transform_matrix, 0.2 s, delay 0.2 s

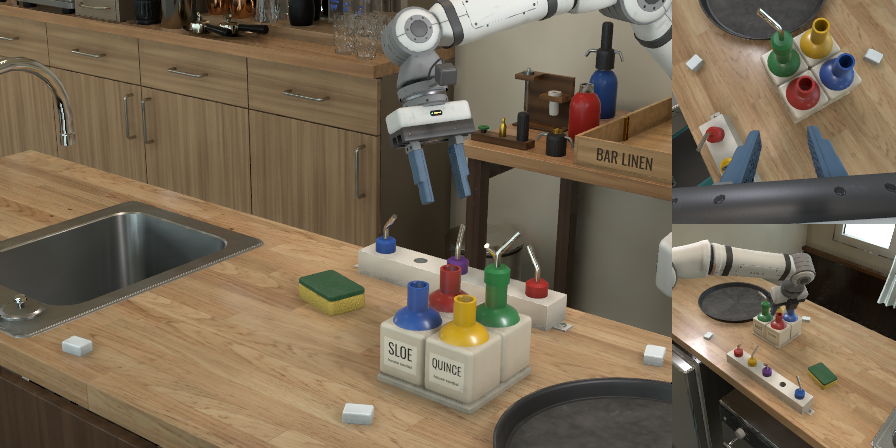R 656 -265 212, 24 41 -88, 86 -52 0, 47. Base. Camera 1950 439 693, -78 -53 -34, -56 83 -1
matrix: 0.456 0.856 0.242 0.656 0.754 -0.516 0.406 -0.265 0.472 -0.003 -0.881 0.212; gripper: 0.047
base: 0.000 0.000 0.000

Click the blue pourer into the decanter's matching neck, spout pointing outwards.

matrix: 0.557 0.771 0.308 0.595 0.667 -0.636 0.388 -0.343 0.495 -0.011 -0.869 0.185
